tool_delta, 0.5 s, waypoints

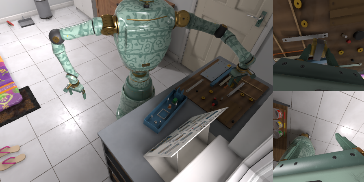R -424 1115 970, 0 100 0, -94 0 35, 110. L 706 897 925, 1 100 1, -95 1 -32, 48. Base. Camera 1798, 2 73 68, 100 -3 0

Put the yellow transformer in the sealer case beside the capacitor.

R500500500500500500500 L516695484500501544490 B500500500
